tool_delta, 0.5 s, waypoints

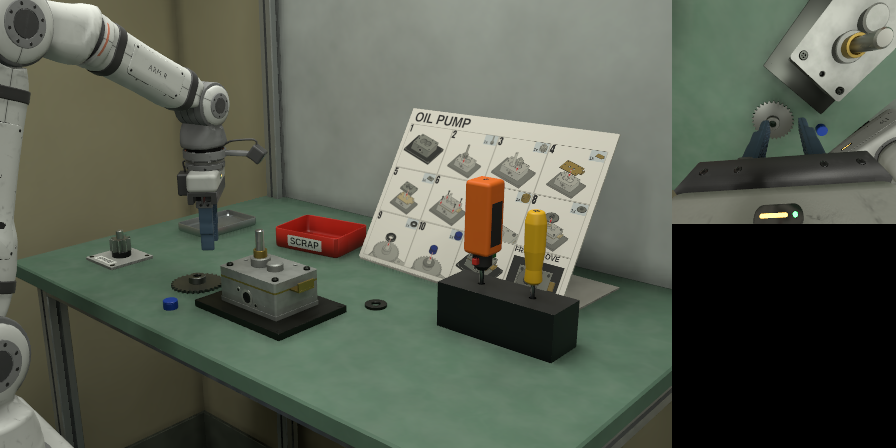R -217 399 1267, -1 100 1, 2 1 -100, 39. Camera 491, -1 29 96, 100 2 0

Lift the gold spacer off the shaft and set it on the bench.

R572565433500501500495
